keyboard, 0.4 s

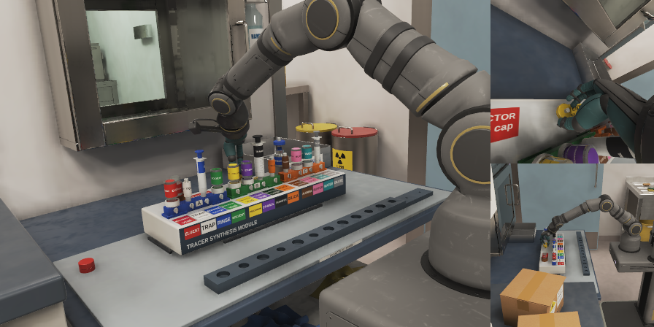R -40 263 967, 0 100 0, 12 0 99, 33, tips 13 17 105, 21 65 106, 6 61 106. Base. Camera 1145, -2 25 97, 100 7 0

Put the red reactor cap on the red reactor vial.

> a23 r23 s8 q4 z4 thumb 0 -5 -1 index -1 -1 -1 middle -1 1 -1
